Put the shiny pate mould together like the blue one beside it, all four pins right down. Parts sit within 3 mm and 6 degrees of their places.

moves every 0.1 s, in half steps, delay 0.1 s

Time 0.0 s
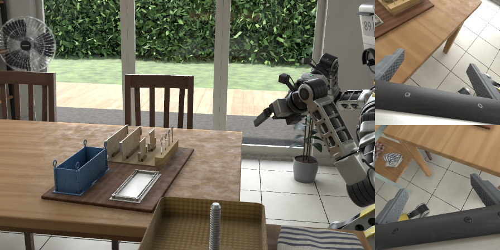C517 R609603674438565456446506584110e669617743 L568598584466562571592504540110e619621514

hold
R500496500 L500496500
R500484500e500484500 L500484500e500484500
R500470500e502468501 L500468500e500468500
R500456500e500458500 L500456500e500456500
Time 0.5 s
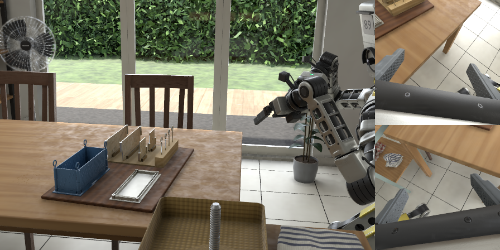C517 R609599674438565456446506584110e668614743 L568595584466562571592504540110e619618514

R500448500e496450500 L500448500e496450498
R500452500e496454500 L500452500e496454498
R500462500e498462499 L500462500e500462500
R500462500e500462500 L500462500e500462500
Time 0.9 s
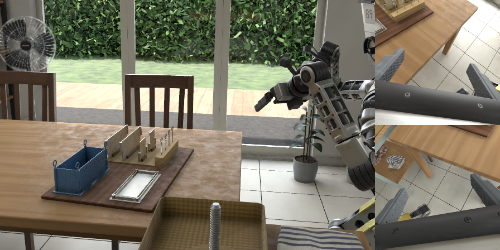C517 R609589674438565456446506584110e668604743 L568585584466562571592504540110e618608514

R500462500e500462500 L500462500e500464500
R500464500e500464500 L500464500e500464500
R500466500e500466500 L500466500e502466501
R500464500e500464500 L500464500e502464501
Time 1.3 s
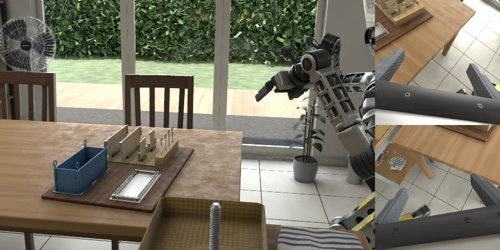C517 R609581674438565456446506584110e668596743 L568577584466562571592504540110e618600514

R500462500e500462500 L500462500e500462500
R500468500e503466499 L500468500e502468501
R500480500e506476501 L500482500e505480503
R500494500
